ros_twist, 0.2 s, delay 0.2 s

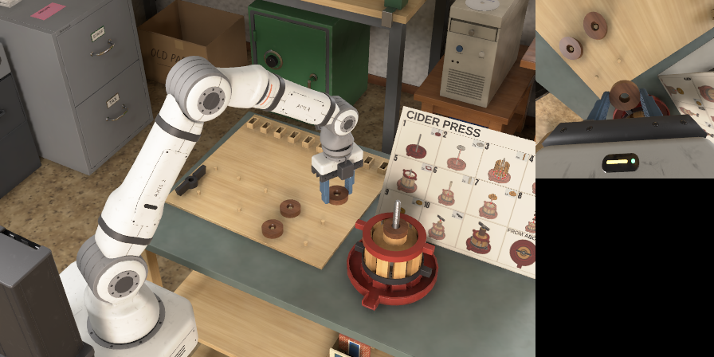R 557 -245 143, 1 0 -100, 86 -51 1, 53. Base. Camera -603 -826 1303, 63 42 -65, 52 -85 -5

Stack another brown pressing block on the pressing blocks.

twist: {linear: {x: -0.046, y: -0.171, z: 0.139}, angular: {x: 0.00, y: 0.00, z: 0.00}}
gripper: {position: 0.043}
cmd_vel: {linear: {x: 0.000, y: 0.000}, angular: {z: 0.00}}
